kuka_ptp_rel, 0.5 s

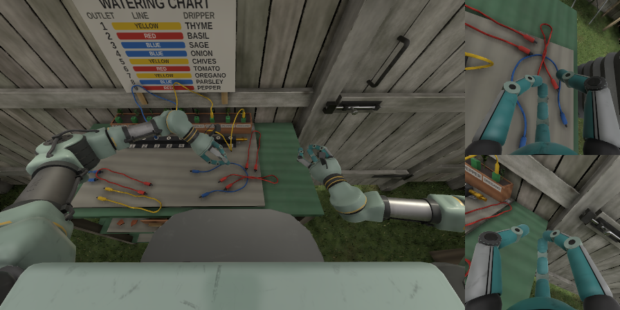R joints 56 72 -105 134 -18 -77 -138, 478 -302 162, 97 9 -22, 9 -100 0, 17, tips 0 -34 147, 8 4 147, -6 4 146. L joints 69 36 -86 91 -83 67 -115, 467 36 107, -21 -69 -69, -64 -44 63, 17, tips 0 34 147, 8 -4 147, -6 -3 146. Torso joints 425. Base. Head 0 53. Camera 100 -1 632, 60 0 -80, 0 -100 0

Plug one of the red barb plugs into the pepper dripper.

R: PTP_REL {A1 0.03, A2 0.02, A3 0.01, A4 0.07, A5 0.05, A6 -0.04, A7 -0.05}
R: GRIP(15.7)
L: PTP_REL {A1 16.42, A2 -18.17, A3 -18.41, A4 -0.23, A5 -15.50, A6 16.56, A7 11.43}
L: GRIP(15.8)
